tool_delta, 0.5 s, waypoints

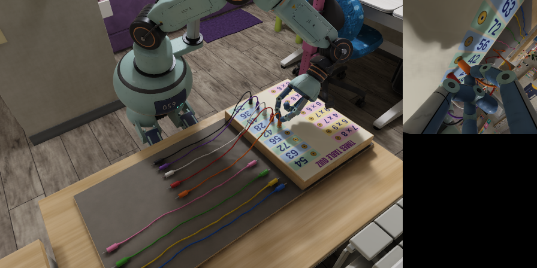R 210 695 723, -62 66 -42, -55 -75 -36, 15, tips 0 28 101, 8 5 145, -8 5 145. Base. Camera 780, -5 72 69, 100 7 0

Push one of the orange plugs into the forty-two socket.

R500485506500500500488t500500501i488497494m513496493 B500500500
